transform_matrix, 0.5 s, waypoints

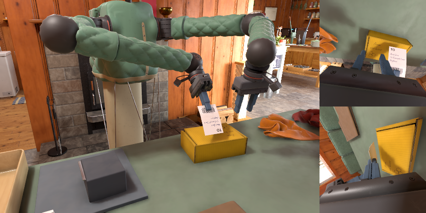R 772 2 185, 69 -15 -71, -69 14 -71, 0. L 864 88 195, -24 6 -97, -25 -97 0, 41. Base. Camera 1364 -546 470, -82 47 -33, 50 87 -1
right matrix: -0.209 -0.693 0.690 0.772 -0.978 0.144 -0.151 0.002 0.005 -0.706 -0.708 0.185; gripper: 0.000
left matrix: 0.938 -0.246 -0.242 0.864 -0.238 -0.969 0.064 0.088 -0.251 -0.003 -0.968 0.195; gripper: 0.041
base: 0.000 0.000 0.000

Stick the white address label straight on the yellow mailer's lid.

right matrix: -0.246 -0.684 0.687 0.771 -0.969 0.171 -0.177 0.010 0.004 -0.709 -0.705 0.171
left matrix: 0.931 -0.246 -0.271 0.864 -0.235 -0.969 0.072 0.068 -0.280 -0.003 -0.960 0.199
